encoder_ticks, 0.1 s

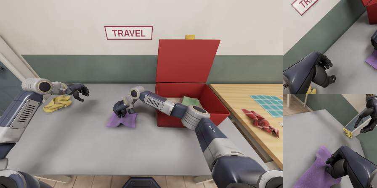R joints 2 69 -75 62 87 -61 -39, 495 142 859, 1 2 -100, 0 100 2, 2, tips 14 33 125, 21 51 126, 2 50 126, -13 47 122, -28 49 110. L joints 71 70 -64 90 72 -69 -5, 554 368 982, 13 -4 -99, -96 25 -14, 30, tips 15 -24 124, 21 -69 126, 4 -69 125, -13 -70 122, -28 -72 109. Torso joints 537. Base. Head 0 42. Camera 118 2 1405, 74 0 -67, 0 -100 0
2071,2829,1194,2757,3034,1358,1609,2,14,33,125,21,51,126,2,50,126,-13,47,122,-28,49,110,2857,2840,1316,3070,2864,1263,1988,30,15,-24,124,21,-69,126,4,-69,125,-13,-70,122,-28,-72,109,537,0,0,2048,2048,2526

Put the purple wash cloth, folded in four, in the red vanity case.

2077,2872,1204,2777,3055,1325,1644,0,19,66,111,19,30,117,4,40,121,-13,48,122,-28,49,110,2857,2839,1315,3069,2864,1264,1988,30,15,-24,124,21,-70,125,4,-69,125,-12,-70,122,-28,-72,109,537,0,0,2048,2049,2526
